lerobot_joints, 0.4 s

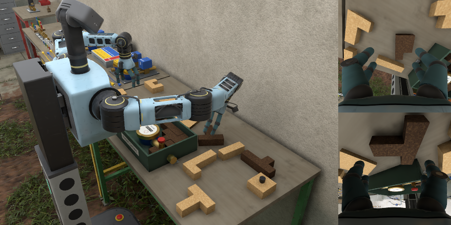R joints 87 24 -98 54 -63 94 -29, 525 -147 888, -38 24 -89, -53 -85 0, 112, tips 19 -70 129, 19 69 130, -19 69 130, -19 -69 130. L joints 128 81 -123 128 -83 90 -21, 368 308 960, 0 0 -100, 41 -91 0, 84, tips 19 50 131, 19 -50 131, -19 -50 131, -19 50 131. Torso joints 658. Base. Camera -222 -1021 1660, 45 72 -53, 84 -55 -3
{"right_j1.pos": 87.4, "right_j2.pos": 24.3, "right_j3.pos": -98.1, "right_j4.pos": 53.8, "right_j5.pos": -63.1, "right_j6.pos": 94.4, "right_j7.pos": -29.3, "right_grip.pos": 100, "right_thumb_x.pos": 18.6, "right_thumb_y.pos": -69.8, "right_thumb_z.pos": 129.3, "right_index_x.pos": 18.6, "right_index_y.pos": 69.4, "right_index_z.pos": 129.5, "right_middle_x.pos": -18.6, "right_middle_y.pos": 69.3, "right_middle_z.pos": 129.7, "right_ring_x.pos": -18.6, "right_ring_y.pos": -69.3, "right_ring_z.pos": 129.6, "left_j1.pos": 128.2, "left_j2.pos": 81.2, "left_j3.pos": -122.9, "left_j4.pos": 127.9, "left_j5.pos": -82.5, "left_j6.pos": 90.5, "left_j7.pos": -20.6, "left_grip.pos": 75, "left_thumb_x.pos": 18.6, "left_thumb_y.pos": 50.0, "left_thumb_z.pos": 130.9, "left_index_x.pos": 18.6, "left_index_y.pos": -50.3, "left_index_z.pos": 131.1, "left_middle_x.pos": -18.6, "left_middle_y.pos": -50.5, "left_middle_z.pos": 131.3, "left_ring_x.pos": -18.6, "left_ring_y.pos": 49.9, "left_ring_z.pos": 131.1, "t1.pos": 658.4, "forward.pos": 0.0, "left.pos": 0.0, "turn_left.pos": 0.0}

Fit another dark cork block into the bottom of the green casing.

{"right_j1.pos": 83.3, "right_j2.pos": 22.3, "right_j3.pos": -98.9, "right_j4.pos": 49.8, "right_j5.pos": -64.4, "right_j6.pos": 91.3, "right_j7.pos": -32.3, "right_grip.pos": 100, "right_thumb_x.pos": 18.6, "right_thumb_y.pos": -69.7, "right_thumb_z.pos": 129.3, "right_index_x.pos": 18.6, "right_index_y.pos": 69.3, "right_index_z.pos": 129.6, "right_middle_x.pos": -18.6, "right_middle_y.pos": 69.2, "right_middle_z.pos": 129.7, "right_ring_x.pos": -18.6, "right_ring_y.pos": -69.2, "right_ring_z.pos": 129.6, "left_j1.pos": 128.2, "left_j2.pos": 81.1, "left_j3.pos": -122.9, "left_j4.pos": 127.9, "left_j5.pos": -82.5, "left_j6.pos": 90.5, "left_j7.pos": -20.5, "left_grip.pos": 75, "left_thumb_x.pos": 18.6, "left_thumb_y.pos": 50.2, "left_thumb_z.pos": 130.9, "left_index_x.pos": 18.6, "left_index_y.pos": -50.7, "left_index_z.pos": 131.0, "left_middle_x.pos": -18.6, "left_middle_y.pos": -50.8, "left_middle_z.pos": 131.3, "left_ring_x.pos": -18.6, "left_ring_y.pos": 50.0, "left_ring_z.pos": 130.9, "t1.pos": 658.4, "forward.pos": -0.2, "left.pos": -0.1, "turn_left.pos": 0.0}
